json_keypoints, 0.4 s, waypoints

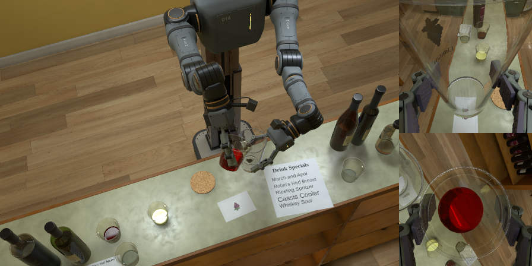R 734 -227 1542, 60 9 -79, 73 -47 50, 76. L 683 -162 1392, 14 -92 -35, -99 -15 0, 70. Camera 1261 -418 2504, -54 10 -83, 30 95 -8
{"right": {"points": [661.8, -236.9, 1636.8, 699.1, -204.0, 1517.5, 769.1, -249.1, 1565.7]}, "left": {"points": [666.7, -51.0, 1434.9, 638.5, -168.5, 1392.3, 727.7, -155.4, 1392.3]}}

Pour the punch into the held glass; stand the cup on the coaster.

{"right": {"points": [640.0, -198.9, 1634.3, 697.4, -194.1, 1518.8, 758.5, -218.1, 1587.0]}, "left": {"points": [666.0, -49.9, 1435.9, 643.7, -166.7, 1393.4, 721.3, -155.2, 1393.5]}}
